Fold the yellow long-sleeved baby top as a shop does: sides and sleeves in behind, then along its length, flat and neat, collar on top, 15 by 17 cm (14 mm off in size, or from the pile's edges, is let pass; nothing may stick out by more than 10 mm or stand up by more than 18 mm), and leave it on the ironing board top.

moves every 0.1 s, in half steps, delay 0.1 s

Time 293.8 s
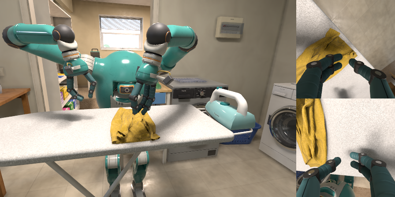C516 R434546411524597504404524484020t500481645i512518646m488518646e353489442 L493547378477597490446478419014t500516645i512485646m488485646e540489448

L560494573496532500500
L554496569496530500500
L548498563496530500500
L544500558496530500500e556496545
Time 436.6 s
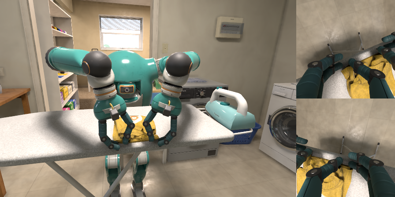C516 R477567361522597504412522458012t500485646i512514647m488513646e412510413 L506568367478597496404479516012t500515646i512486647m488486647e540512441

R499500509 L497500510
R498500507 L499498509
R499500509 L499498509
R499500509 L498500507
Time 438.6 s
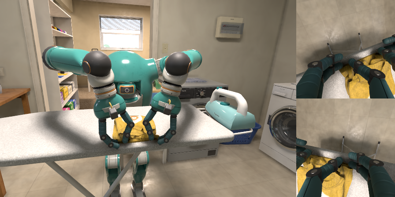C516 R476567362523597503410522461012t500485646i512514647m488514647e410510413 L506567369478597496403479512012t500515646i512486647m488486647e543510442

R501496491500504500500 L502498493501494502500
R499496492500506500500 L503498492501494502500
R498496494 L502496495500494500500
R497494497500504500500 L501494497500494500500
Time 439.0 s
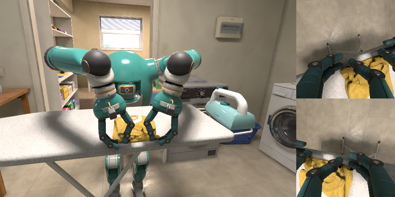C516 R477566361523597502409522464012t500485646i512514647m488514647e411510413 L507567367477597495403478508012t500515646i512486647m488486647e541510442

R493488498500506500500 L504488500500496500500
R491482499 L510482503500496500500
R487476499500504500500 L514474503500494500500
R484470498502504499500 L516470502500494500500
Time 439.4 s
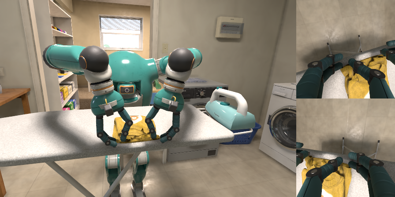C516 R475564360523597502408522467012t500485646i512514647m488514647e410509413 L508565367478597494403478505012t500515646i512486647m488486647e542509442

R480468499502506499500 L519466504501496502500
R478466498 L521466505501496502500
R478468498500504500500e481478507 L522470507500494500500
R478472500500504500500e479480508 L520472507502494499500
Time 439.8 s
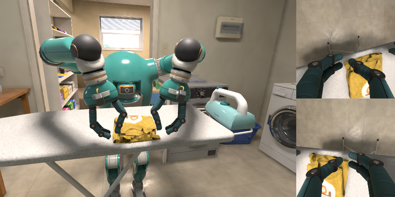C516 R471556360523597502407523471012t500485646i512514647m488514647e407505414 L512557368477597494403477501012t500515646i512486647m488486647e544506444

R474476504500506500500e472482506 L521474511502496499500
R471480509 L522480517500496500500
R469474514499504498500 L523474521498494501500
R467480519500504500500 L523478526501494502500
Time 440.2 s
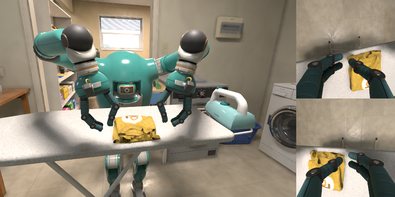C516 R465551361524597501406523474012t500485646i512514647m488514647e402501415 L517552371478597493403477497012t500515646i512486647m488486647e549502446

R464480523500506500500 L522478530503496501500
R461482526 L522480534502496499500
R460482528502504499500 L521482537500494500500
R460484528502504499500 L521484537500494500500
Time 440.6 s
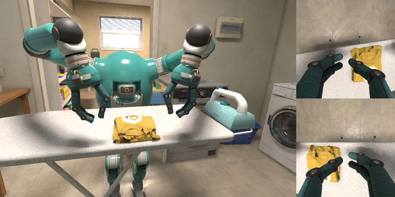C516 R457547366524597499406523477012t500485646i512514647m488514647e391498417 L521547378478597492403477493012t500515646i512486647m488486647e558499452

R461486528502506499500 L521484537501496502500
R463486527 L521484537501496502500
R464486529500504500500 L518486536500494500500
R466488528500504500500 L517488534502494499500
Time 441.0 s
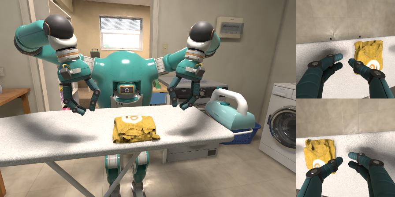C516 R449544372525597499405524480012t500485646i512514647m488514647e380496421 L526544386477597491403476489012t500515646i512486647m488486647e566496459

R468492523502504499500 L516490530503496501500
R473494519502504499500 L515492527501496502500
R483496513 L508496516
L502498506
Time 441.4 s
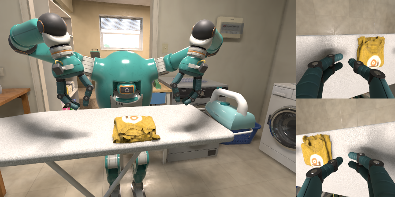C516 R442542377525597499404525484012t500485646i512514647m488514647e372495425 L529542392477597491404476485012t500515646i512486647m488486647e572494465

hold
hold
hold
R504506500503512503500t500496500i500504500m500504500e508492499 L497506497504488499500t500504500i500496500m500496500
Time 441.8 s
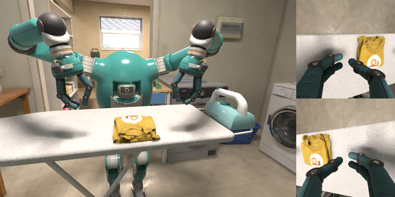C516 R442542377525597499404525484012t500485646i512514647m488514647e371495425 L529542392477597491404476486012t500515646i512486647m488486647e573494465

R511512500506524504500t500493500i500507500m500508500 L493512494508476499500t500512500i500488500m500488500
R515514499507528506500m500507500 L491516493510470498500t500513500i500487500m500487500
R513516501507528506500m500504500 L491518493507470497500
R515516501506528504500 L488518492507470497500
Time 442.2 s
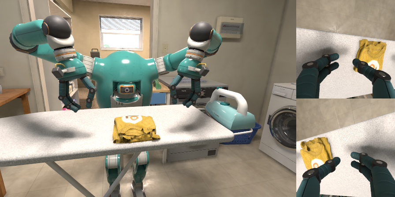C516 R444544377522598499402522500024t500479646i512520647m488520647e374494425 L528544391480598492408478468034t500526646i512475647m488475647e571494463

R516518502506530504500 L488520492508470499500e484492491
R518522502506530504500 L488522492508470499500e482494488
R518522502506528504500 L488522492507470497500
R518522502506528504500 L488524492507470497500
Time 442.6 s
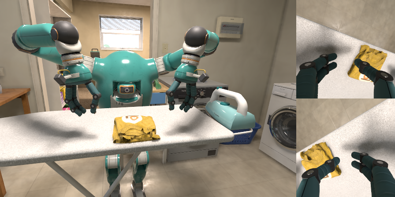C516 R448548378519598499404518523026t500478646i512521647m488521647e377494423 L525549389483598494417482447040t500529646i512472647m488472647e568493461

R517522500506528504500 L486524491507470497500
R517522500504528505500 L486524491506470498500
R518522502504528505500 L486524492506472498500
R518522502504528505500 L487524494505472496500
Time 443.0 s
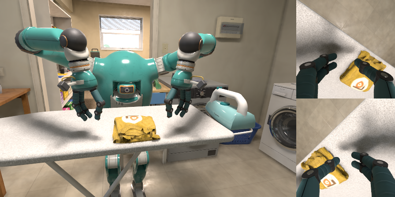C516 R451553378515599499411514543026t500478646i512521647m488521647e381494421 L522554387486599495431486429040t500529646i512472647m488472647e564494458

R518522502504528505500 L486524492507470495500
R516522502504528505500e524494495 L484522493506470498500
R516520502504528505500 L485522495506470498500
R516518502502528506500 L488520496505470496500
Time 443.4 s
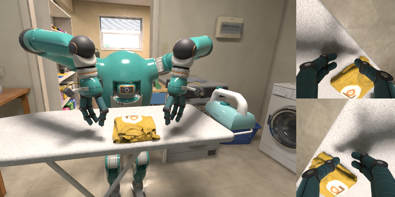C516 R455558378511599500421509561026t500478646i512521647m488521647e386494420 L519559386489599496448491415040t500529646i512472647m488472647e560495455

R516520502502528506500 L488520496505470496500
R513518501504530505500 L488518496505470496500
R511518502504530505500 L487518499505470496500
R511518502502528506500 L489518498503470497500
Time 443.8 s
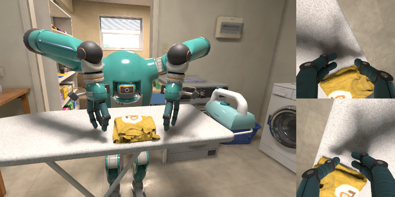C516 R458562379508600501436505577026t500478646i512521647m488521647e391494418 L517563385493600498468496405040t500529646i512472647m488472647e557496452

R511516500501528504500 L489516498503470497500
R509514501501528504500 L491514499503470497500
R509514501502526506500 L491512499503472497500
R509512501501516504500 L491512499503482497500
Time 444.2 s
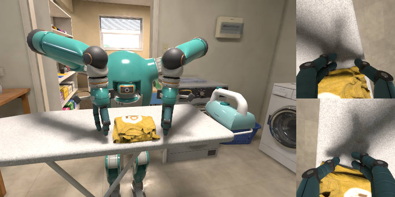C516 R460565379504600501454501589026t500478646i512521647m488521647e395495418 L515566385496600499490498401040t500529646i512472647m488472647e553496450

R507510502 L493510498
R505508502 L494510500500500500500
R505508502 L494508500
R504504500 L494504500
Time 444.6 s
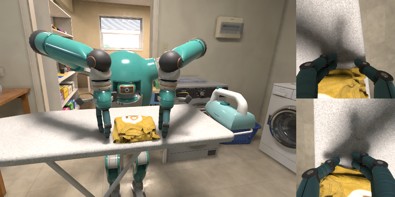C516 R462567379503600501458501591026t500478646i512521647m488521647e397496417 L513569385497600500495500400040t500529646i512472647m488472647e551497449

R504502500 L495502498
R506500500 L493502498
R509500501 L491500499
R509500501 L490500497
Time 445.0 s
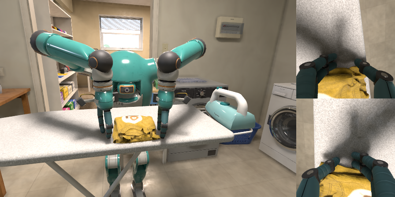C516 R463568379503600501458501591026t500478646i512521647m488521647e398496417 L512569385497600500495500400040t500529646i512472647m488472647e551497449

R509500501 L490500497
R509500501 L491502499
R510500503 L491500499
R507500502 L491500499
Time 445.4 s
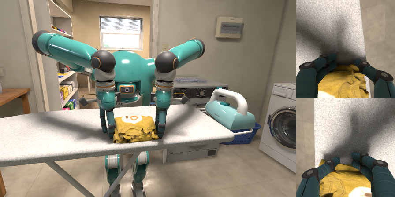C516 R465568380503600501458501591026t500478646i512521647m488521647e400496417 L510569384497600500495499400040t500529646i512472647m488472647e549497448

R507500502 L491502499
R507500502 L493502498e491494499
R506500500 L493500498
hold
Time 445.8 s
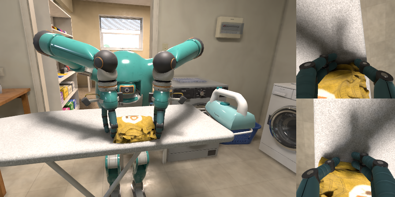C516 R466568380503600501458501591026t500478646i512521647m488521647e401496416 L508569384497600500495499400040t500529646i512472647m488472647e548497448

hold
hold
R498502501 L502502499
L504502499
R496500500 L506500500
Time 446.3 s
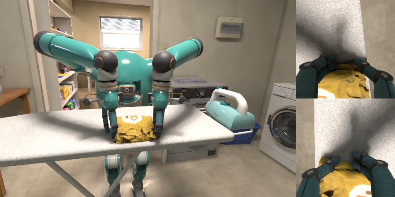C516 R467568380504600501458501591026t500478646i512521647m488521647e401496416 L508569384497600500495499400040t500529646i512472647m488472647e547497447

R493500498 L508500499
R492500497 L509500501
R490500497 L509500501
R489500500 L510500503
